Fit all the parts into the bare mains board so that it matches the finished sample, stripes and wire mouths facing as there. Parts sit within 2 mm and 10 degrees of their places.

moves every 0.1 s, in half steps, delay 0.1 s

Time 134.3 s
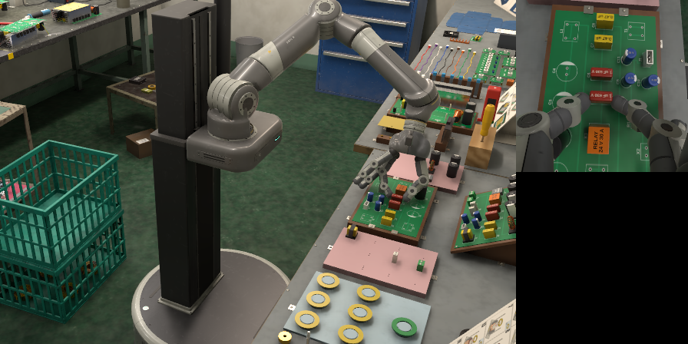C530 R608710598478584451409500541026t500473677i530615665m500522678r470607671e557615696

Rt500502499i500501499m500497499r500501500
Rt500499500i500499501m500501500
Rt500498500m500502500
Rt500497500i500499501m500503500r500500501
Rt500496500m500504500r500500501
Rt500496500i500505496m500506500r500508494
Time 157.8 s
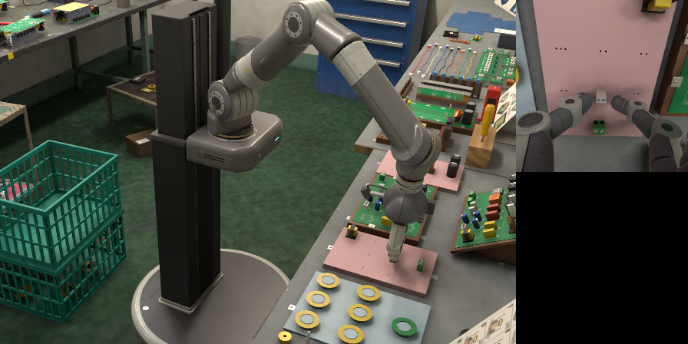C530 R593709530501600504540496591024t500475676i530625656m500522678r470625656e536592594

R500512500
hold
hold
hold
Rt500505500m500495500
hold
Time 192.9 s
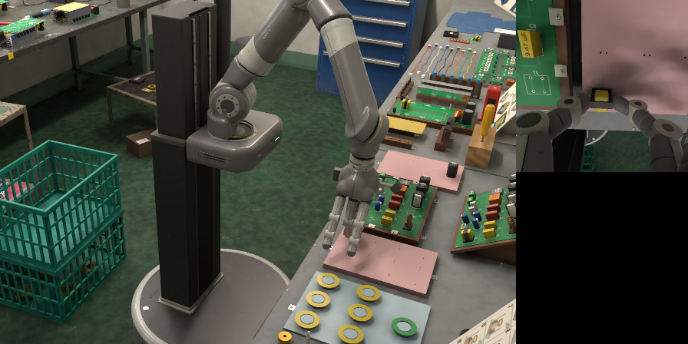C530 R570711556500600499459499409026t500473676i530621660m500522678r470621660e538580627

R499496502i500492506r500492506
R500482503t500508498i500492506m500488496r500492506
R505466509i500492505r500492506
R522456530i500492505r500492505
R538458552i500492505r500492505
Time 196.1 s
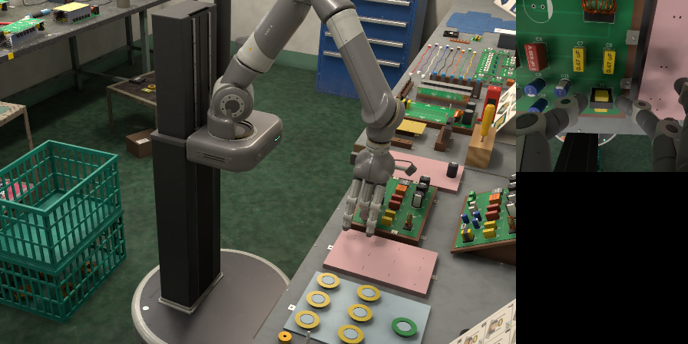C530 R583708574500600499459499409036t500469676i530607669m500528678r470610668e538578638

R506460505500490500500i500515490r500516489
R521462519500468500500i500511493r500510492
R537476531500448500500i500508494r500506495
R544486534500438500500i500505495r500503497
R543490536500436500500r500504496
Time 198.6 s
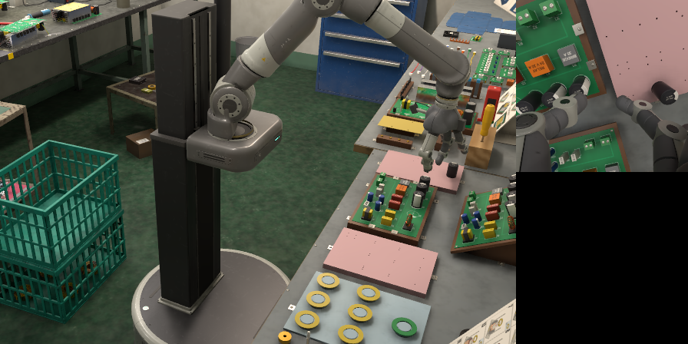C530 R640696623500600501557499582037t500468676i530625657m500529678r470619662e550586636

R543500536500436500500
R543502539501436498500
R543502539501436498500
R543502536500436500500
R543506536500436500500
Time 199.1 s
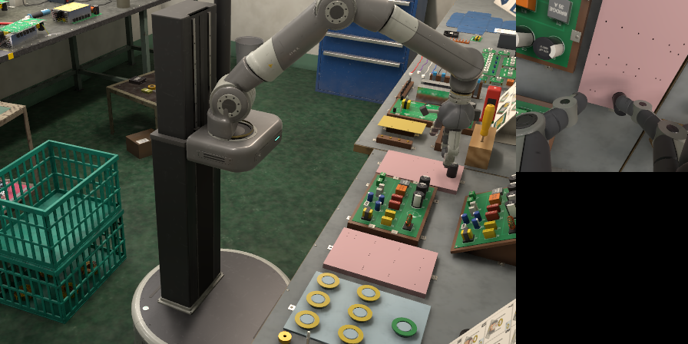C530 R651696633499600501504499600037t500468676i530625657m500529678r470619662e559594635

R541510535501440498500
R532516527500452497500
R521520516498468499500
R510514510500484500500
hold
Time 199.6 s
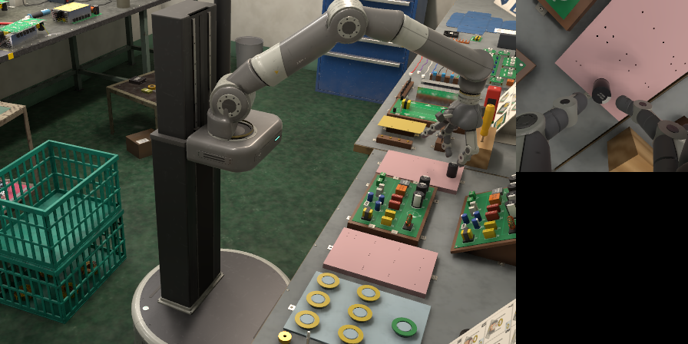C530 R659700639499600501464499593037t500468676i530625657m500529678r470619662e565601635

hold
hold
R501512498
R500522497
R498528499
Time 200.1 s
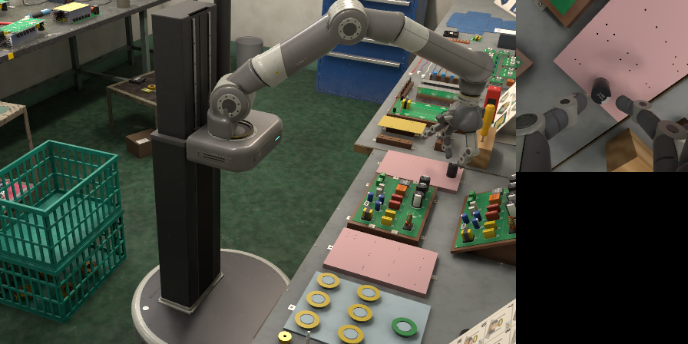C530 R659703639499600501465499594037t500468676i530625657m500529678r470619662e566602635

R500526500
R500520500
R500512500
hold
R500502500
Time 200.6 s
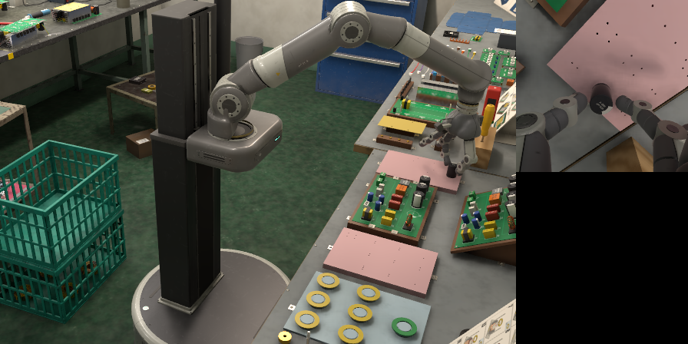C530 R658708639499600501465499594037t500468676i530625657m500529678r470619662e567603635

hold
hold
Rt500504500m500496500
Rt500505500m500495500
Rm500495500
Rt500505500m500495500
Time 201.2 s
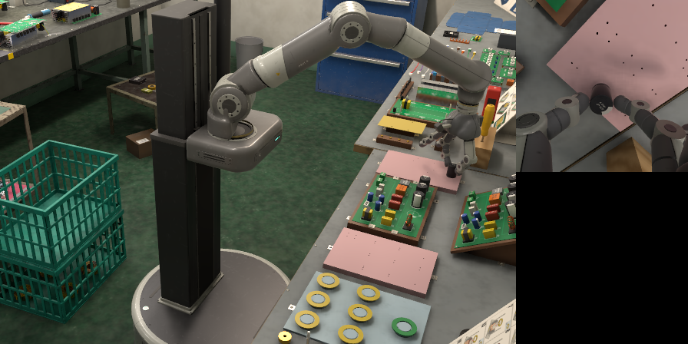C530 R659708639499600501465499594028t500473676i530625657m500524678r470619662e567603635

Rt500505500m500495500
Rt500501500m500497499
Rt500503498i500497502m500493497r500503497
Rt500505498i500492507m500491497r500498501
R498496499r500495504
R498478496500506500500t500506498i500492506r500495504
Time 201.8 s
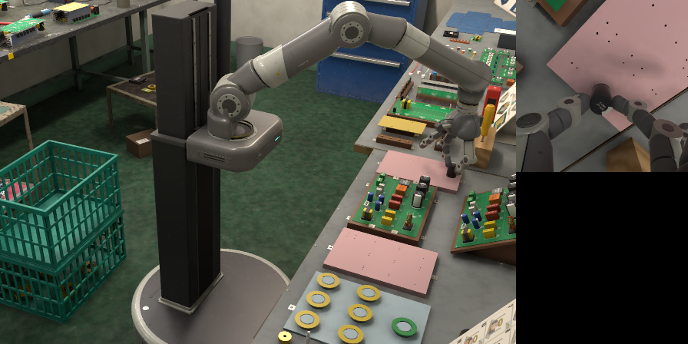C530 R658707639499600501466499594025t500474676i530618663m500522678r470612667e567603635

R495458491500514500500i500492506r500497502
R483450479500532500500i500492506r500498502
R473454466500552500500i500492505m500491497r500498501e471464505
R471464460500562500500e468466505
R469470458500564500500e470470502
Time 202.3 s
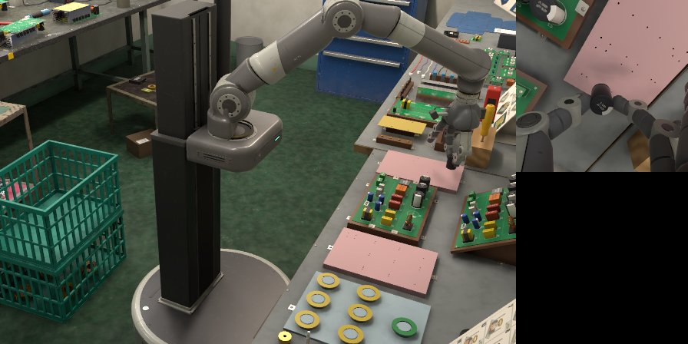C530 R653696631500600501508499600025t500474675i530606671m500522678r470605672e560595635

R469476458502566501500i500494503r500502499
R469480458502566501500i500493504
R468484457499564502500
R468486457499564502500i500495502
R468488457500564500500
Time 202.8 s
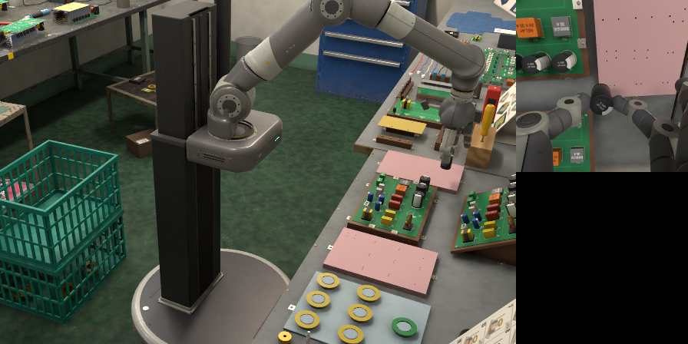C530 R644691619501600501566499575025t500474675i530597675m500522678r470607671e553588635

R468490457500564500500
R469490458499564502500i500498501
R469492458499564502500
R469494458500564500500
R466496456500566500500
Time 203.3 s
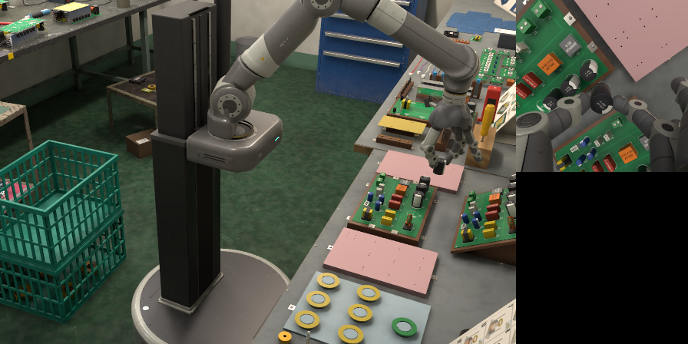C530 R636689608501600500596499528025t500474675i530595676m500522678r470607671e547584636

R468498457500566500500
R468500457499564502500
R468502457500564500500
R469504458500564500500
R468504457500566500500e498498506
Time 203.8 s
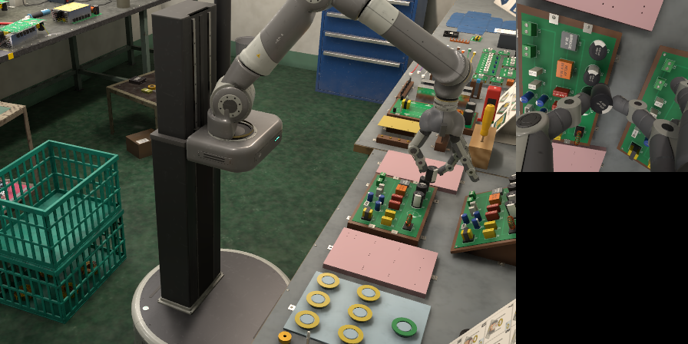C530 R627689596501600500594499465025t500474675i530595676m500522678r470607671e544582636

R468506457500566500500e499498507
R468512457500564500500
R468516457500564500500
R469524458499564502500
R471532462499558502500
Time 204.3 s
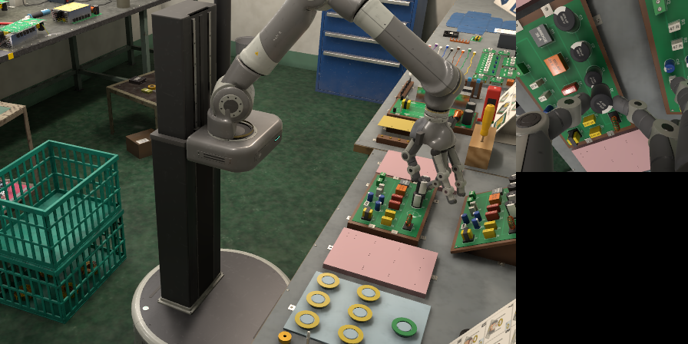C530 R618693584500600499554499416025t500474675i530595676m500522678r470607671e545582636

R480544474500540500500
R488546486500522500500
R495530494
hold
hold
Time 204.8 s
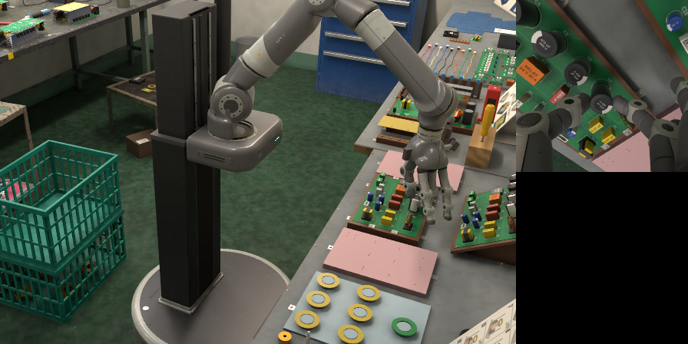C530 R615702580500600499536499407025t500474675i530595676m500522678r470607671e548585635

hold
R500504500498502499500
R498510499
R498512499
R500510500
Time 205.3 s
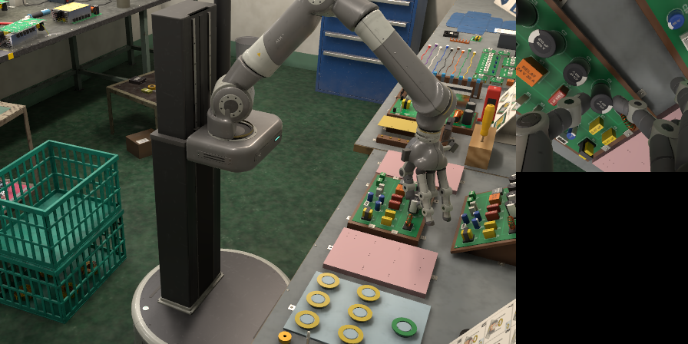C530 R615704580500600498535498406025t500474675i530595676m500522678r470607671e549585635

R500508500
R500508500
R500508500
R499508502500500500500
hold
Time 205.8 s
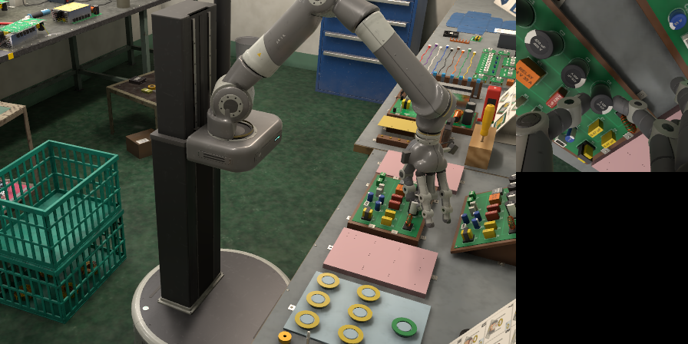C530 R615704580501600498535498406025t500474675i530595676m500522677r470607671e549585635

hold
R502502501500500500500
R502498501
hold
R500502500
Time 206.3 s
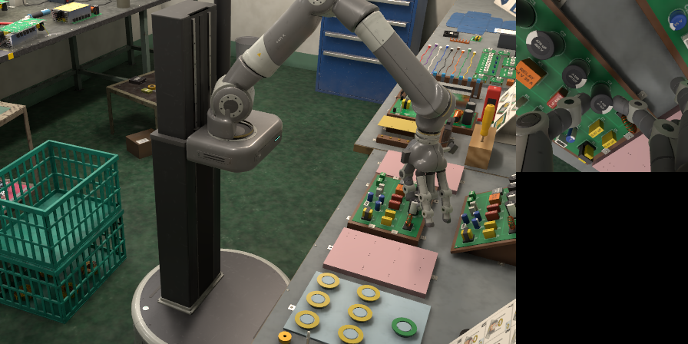C530 R615704580501600498535498406025t500474675i530595676m500522678r470607671e549585636

R500504500
R500506500
hold
hold
hold
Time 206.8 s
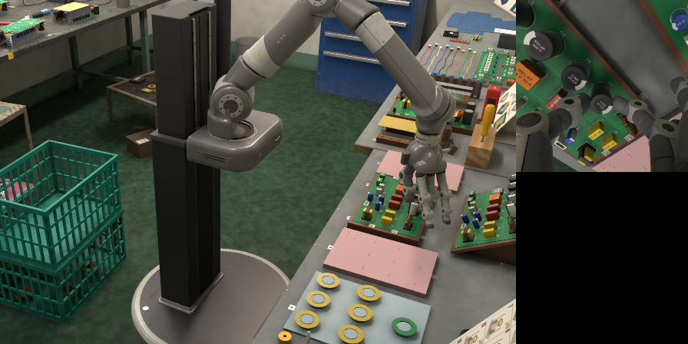C530 R615705580501600498535498406025t500474675i530595676m500522678r470607671e549585635

R500502500t500503500m500495499
Rt500500499m500499500r500501500
Rt500499500m500502500
R500502500t500497500m500503500
Rt500497500m500504500r500500501
Rt500497500r500499501
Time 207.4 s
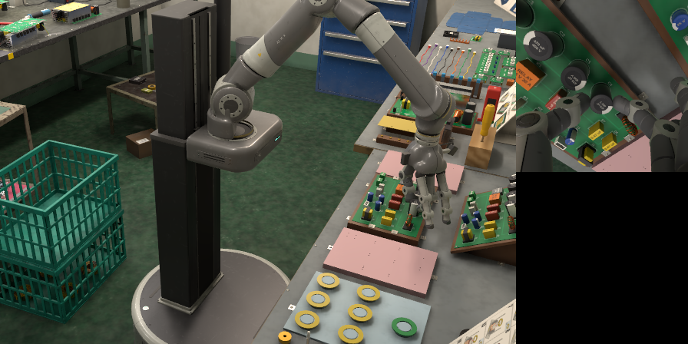C530 R615706580501600498535498406031t500471675i530595676m500525678r470607671e549586635

Rt500499500i500510495m500503500r500505497
R500496500t500499500i500517491r500511492
R500476500i500520488r500510493
R500450500i500516489m500501500
R499422502500504500500i500512491r500506495
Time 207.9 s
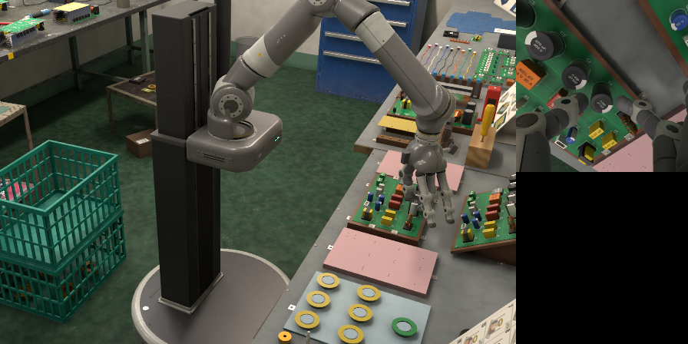C530 R615702580501600498535498406035t500470675i530613666m500528678r470616665e547584636

R498406503500508500500i500508493r500507494
R494400511502518501500t500499500i500505495r500507494
R492400517502530501500i500503497
R487414523502544501500i500503497
R484430528503556502500i500503497r500501499
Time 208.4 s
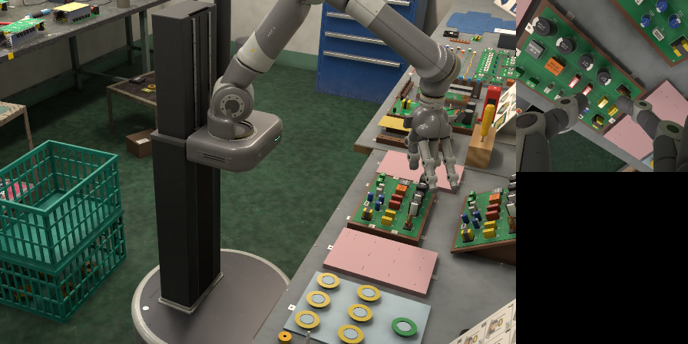C530 R613674584501600498511498401037t500469675i530620661m500529678r470624658e536576640

R483454532503560502500i500503497
R484474533503560502500i500503497
R485486529502552501500i500503497e487494523
R488494521502540501500i500506495r500502498
R496500512502520501500i500507494
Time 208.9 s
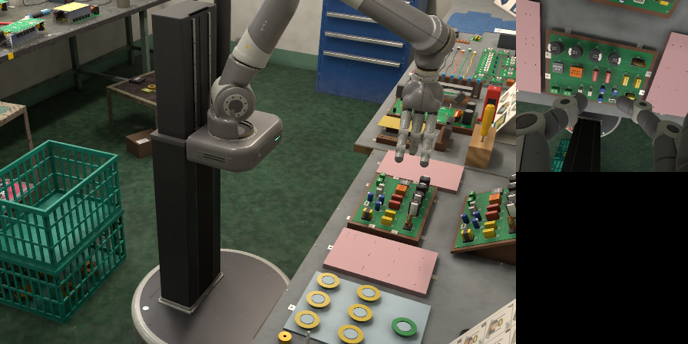C530 R609666592500600500461500408037t500469675i530618663m500529678r470623658e530573646

R499500502i500507493
R498500499500500500500i500503497
Ri500502498
R500500500
Ri500504496
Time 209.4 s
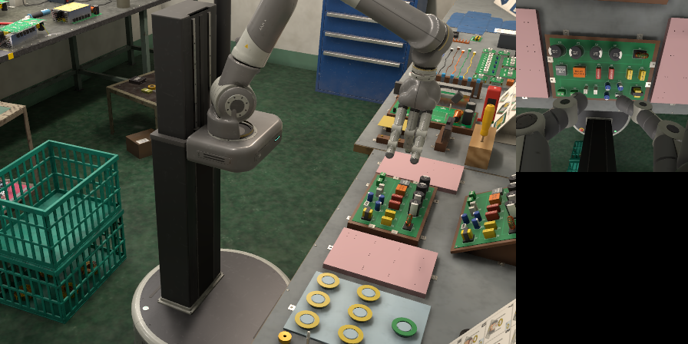C530 R609666592500600500459500409037t500469675i530622659m500529678r470623659e529573646

hold
hold
Ri500503497
Ri500503497
hold
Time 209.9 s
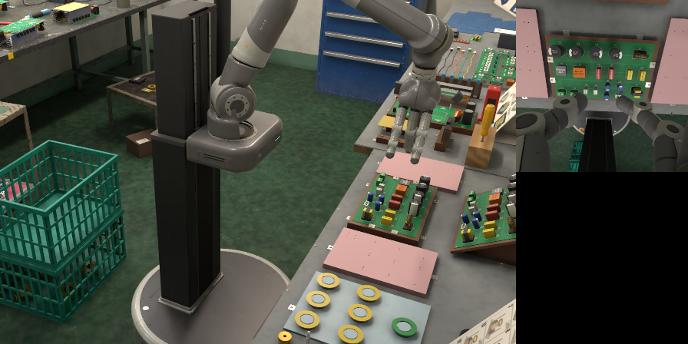C530 R609666592500600500459500409037t500469675i530621660m500529678r470623659e530573646

hold
Ri500503497
hold
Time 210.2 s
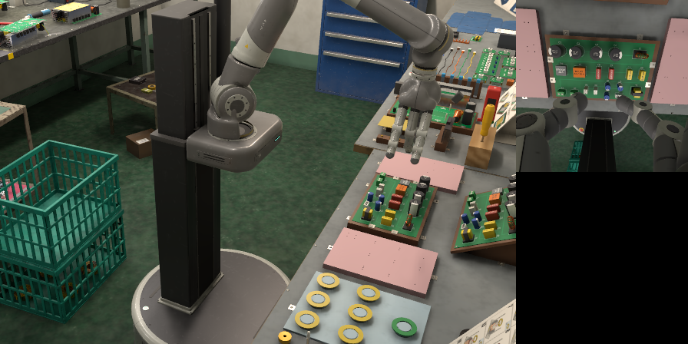C530 R609666592500600500459500409037t500469675i530621660m500529678r470623659e530573646

hold
Ri500503497
hold
Ri500503497
Ri500503497
Ri500503497
Ri500503497
hold
Ri500505496
hold
Ri500506495
Ri500505496
Ri500504496
done
